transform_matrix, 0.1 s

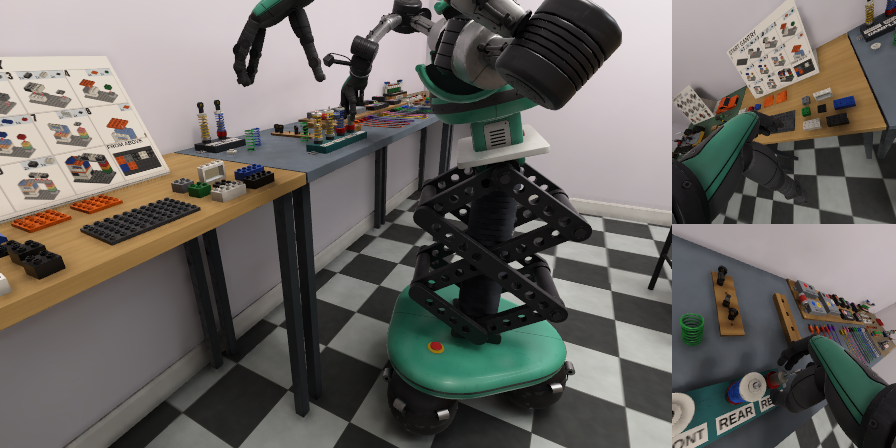R 420 -175 873, -1 -1 -100, 54 -84 0, 37, tips 15 21 124, 24 73 125, 6 73 125, -10 41 66, -21 39 59. L 362 431 1021, -1 -1 -100, -98 -19 1, 96, tips 15 12 123, 21 -106 124, 4 -106 125, -13 -107 122, -28 -104 102. Base. Camera 90 1010 1042, 28 -87 -41, -95 -30 -3
right matrix: 0.840 0.543 -0.007 0.420 0.543 -0.840 -0.008 -0.175 -0.010 0.003 -1.000 0.873; gripper: 0.037; thumb: 0.015 0.021 0.124; index: 0.024 0.073 0.125; middle: 0.006 0.073 0.125; ring: -0.010 0.041 0.066; little: -0.021 0.039 0.059
left matrix: 0.194 -0.981 -0.013 0.362 -0.981 -0.194 -0.009 0.431 0.007 0.014 -1.000 1.021; gripper: 0.096; thumb: 0.015 0.012 0.123; index: 0.021 -0.106 0.124; middle: 0.004 -0.106 0.125; ring: -0.013 -0.107 0.122; little: -0.028 -0.104 0.102
base: 0.000 0.000 0.000

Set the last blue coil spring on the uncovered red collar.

right matrix: 0.835 0.551 -0.006 0.431 0.551 -0.835 -0.008 -0.169 -0.010 0.003 -1.000 0.915; little: -0.021 0.039 0.060
left matrix: 0.194 -0.981 -0.012 0.361 -0.981 -0.194 -0.009 0.432 0.007 0.014 -1.000 1.021
